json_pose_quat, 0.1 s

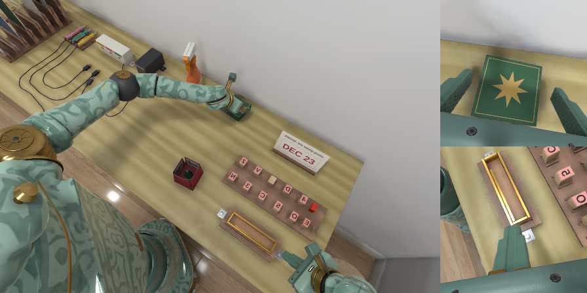R 510 -241 1013, -13 52 -85, 97 24 0, 0. L 687 330 935, 60 22 -77, 35 -93 1, 105. Base. Camera 331 -158 1734, 22 38 -90, 88 -47 1
{"right": {"position": [0.510, -0.241, 1.013], "rotation": [0.221, -0.592, -0.756, -0.170], "gripper": 0.000}, "left": {"position": [0.687, 0.330, 0.935], "rotation": [0.059, -0.926, -0.171, -0.333], "gripper": 0.105}, "base": [0.000, 0.000, 0.000]}

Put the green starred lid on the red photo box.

{"left": {"position": [0.689, 0.334, 0.910], "rotation": [0.060, -0.925, -0.175, -0.332], "gripper": 0.101}}
